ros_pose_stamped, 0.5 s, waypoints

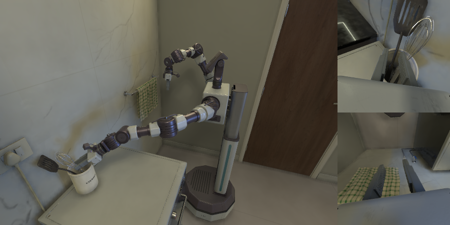R 447 -26 1218, 8 -1 -100, -21 98 -2, 44. L 668 780 1055, 67 60 -44, 68 -73 5, 27. Camera 15 1168 1683, 30 -83 -48, -94 -33 -1
right_pose: {position: {x: 0.4471, y: -0.0262, z: 1.2183}, orientation: {x: -0.108, y: 0.993, z: -0.007, w: 0.037}}
right_gripper: {position: 0.0441}
left_pose: {position: {x: 0.6681, y: 0.7803, z: 1.0551}, orientation: {x: -0.784, y: -0.322, z: -0.502, w: 0.175}}
left_gripper: {position: 0.0271}

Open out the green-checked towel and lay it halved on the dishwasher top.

right_pose: {position: {x: 0.4533, y: -0.0856, z: 1.1807}, orientation: {x: -0.359, y: 0.917, z: -0.037, w: 0.168}}
left_pose: {position: {x: 0.6340, y: 0.7479, z: 1.0899}, orientation: {x: -0.796, y: -0.315, z: -0.490, w: 0.163}}
